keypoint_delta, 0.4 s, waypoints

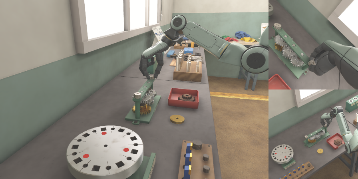R 81 275 884, 0 100 -1, -100 0 4, 16, tips 18 37 148, 32 72 150, 7 73 149, -13 52 67. Base. Camera 395, 0 37 93, 100 1 0

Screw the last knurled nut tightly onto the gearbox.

R499500499483499496518499511t505536485i496483493m500484492r500500500 B500500500
